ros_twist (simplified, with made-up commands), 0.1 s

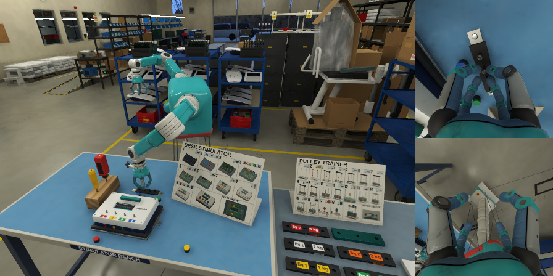R 360 -360 322, -1 0 -100, -100 -1 1, 72, tips 0 -43 123, 43 0 123, 0 43 123, -43 0 123. L 294 435 33, 0 -1 -100, 16 -99 1, 17, tips 0 15 123, 15 0 123, 0 -15 123, -15 0 123. Base. Camera 82 1439 800, -12 -88 -45, -99 15 -2

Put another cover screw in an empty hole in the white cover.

right_twist: {linear: {x: 0.000, y: 0.000, z: 0.000}, angular: {x: 0.00, y: 0.00, z: 0.00}}
right_gripper: {position: 0.072}
right_thumb: {thumb_x: 0.000, thumb_y: 0.000, thumb_z: 0.000}
right_index: {index_x: 0.000, index_y: 0.000, index_z: 0.000}
right_middle: {middle_x: 0.000, middle_y: 0.000, middle_z: 0.000}
right_ring: {ring_x: 0.000, ring_y: 0.000, ring_z: 0.000}
left_twist: {linear: {x: -0.001, y: -0.001, z: -0.020}, angular: {x: 0.00, y: 0.00, z: 0.00}}
left_gripper: {position: 0.017}
left_thumb: {thumb_x: 0.000, thumb_y: 0.000, thumb_z: 0.000}
left_index: {index_x: 0.000, index_y: 0.000, index_z: 0.000}
left_middle: {middle_x: 0.000, middle_y: 0.000, middle_z: 0.000}
left_ring: {ring_x: 0.000, ring_y: 0.000, ring_z: 0.000}
cmd_vel: {linear: {x: 0.000, y: 0.000}, angular: {z: 0.00}}
